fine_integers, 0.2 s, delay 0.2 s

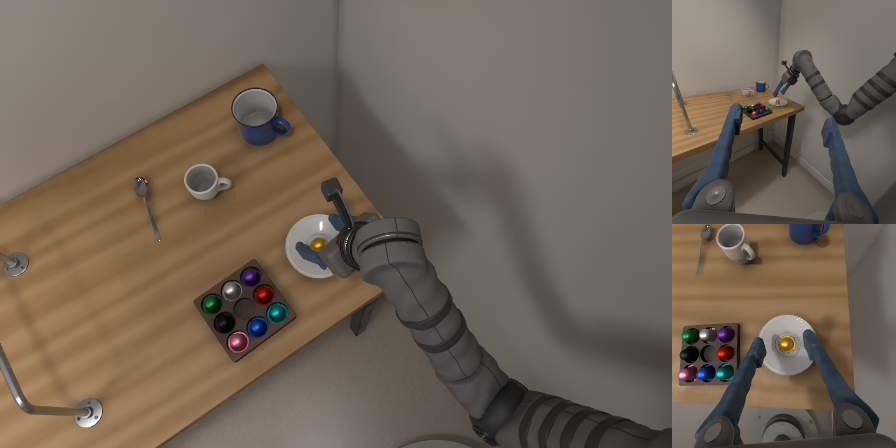R 568 -403 81, 50 -19 -85, -36 -93 -1, 60. L 374 121 228, 31 -95 -7, -95 -31 -8, 124. Camera 423 -140 915, 15 -33 -93, -90 -44 1
56811,-40288,8104,28809,-5325,8335,6018,37376,12059,22759,14686,-11571,14518,12400

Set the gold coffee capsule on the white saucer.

53422,-39025,14736,28518,-5230,8856,6018,37365,12057,22770,14682,-11571,14519,12400
